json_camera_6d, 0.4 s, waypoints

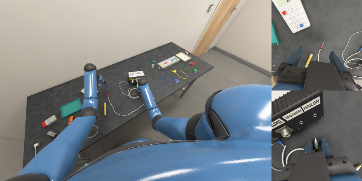R 63 -21 932, 4 18 98, 100 8 -6, 32. L -314 -21 807, 0 58 82, 90 -35 25, 94. Camera 771, 0 -58 -82
{"right": {"position": [0.063, -0.021, 0.932], "rotation": [0.087, -0.981, 0.176, 0.995, 0.078, -0.060], "gripper": 0.032}, "left": {"position": [-0.314, -0.021, 0.807], "rotation": [-0.429, -0.737, 0.522, 0.903, -0.350, 0.248], "gripper": 0.094}}

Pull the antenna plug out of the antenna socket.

{"right": {"position": [0.063, -0.023, 0.929], "rotation": [0.087, -0.981, 0.175, 0.995, 0.078, -0.057], "gripper": 0.032}, "left": {"position": [-0.314, -0.020, 0.806], "rotation": [-0.424, -0.738, 0.525, 0.906, -0.347, 0.242], "gripper": 0.094}}
